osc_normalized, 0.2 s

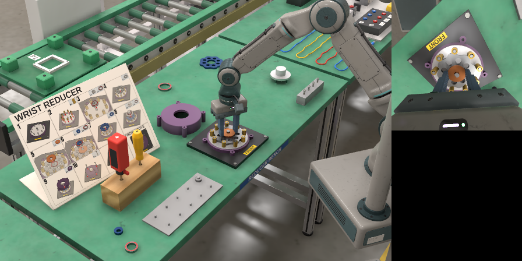R 409 397 52, 0 -1 -100, -9 100 -1, 41. Base. Camera -986 951 1152, 77 -24 -59, -30 -95 0

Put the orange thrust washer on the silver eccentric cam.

[-0.006, 0.000, -0.024, 0.000, 0.000, 0.000, 0.45, 0.000, 0.000, 0.000]
